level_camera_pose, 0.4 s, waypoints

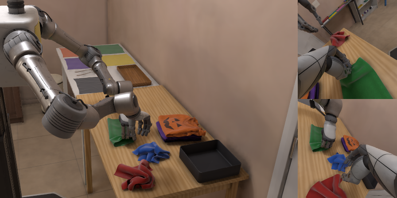R -20 793 1258, 0 100 0, 52 0 85, 34, tips 14 25 134, 25 75 136, 6 76 135, -11 76 132. L -88 923 1456, -1 100 6, -24 -6 97, 0, tips 18 -48 131, 25 -62 135, 7 -60 134, -11 -58 132. Base. Camera 1747, 2 44 90, 100 -4 0
R495698565500600500552500585034t500500500i500500500m500500500r500500500 L478731614499600506476494597000t500500500i500500500m500500500r500500500 B500500500

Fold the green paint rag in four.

R495698565501600500552500585034 L478725616500600500476500597000t500490496i498511496m500504498
